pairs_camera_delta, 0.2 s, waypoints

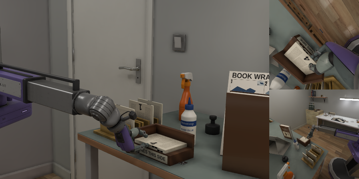R 36 184 1305, 67 5 74, -6 100 -2, 17, tips 15 31 122, 24 63 123, 6 64 122, -8 32 78, -18 32 70. Base. Camera 487, 1 -98 -19

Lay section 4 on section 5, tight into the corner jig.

position x=-3 y=+1 z=-2 thumb thumb_x=+0 thumb_y=+0 thumb_z=+0 index index_x=+0 index_y=+0 index_z=+0 middle middle_x=+0 middle_y=+0 middle_z=+0 ring ring_x=+0 ring_y=-1 ring_z=-1 little little_x=+0 little_y=+0 little_z=+1 | base forward=+0 left=+0 turn_left=+0.0
